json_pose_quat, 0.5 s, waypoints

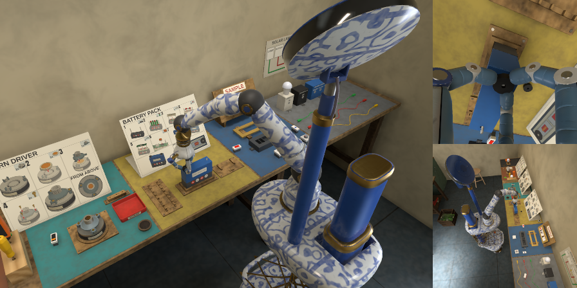R 494 285 119, 1 2 -100, 99 -17 1, 20, tips 0 -19 131, 15 6 132, -15 11 132. Base. Camera -491 800 1138, 64 -45 -62, -57 -82 0
{"arm": {"position": [0.494, 0.285, 0.119], "rotation": [0.004, -0.765, -0.644, -0.009], "gripper": 0.020, "thumb": [0.000, -0.019, 0.131], "index": [0.015, 0.006, 0.132], "middle": [-0.015, 0.011, 0.132]}, "base": [0.000, 0.000, 0.000]}

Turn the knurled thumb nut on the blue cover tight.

{"arm": {"position": [0.494, 0.283, 0.118], "rotation": [0.005, -0.989, -0.149, -0.005], "gripper": 0.006, "thumb": [0.000, -0.016, 0.130], "index": [0.008, 0.005, 0.128], "middle": [-0.011, 0.005, 0.129]}}
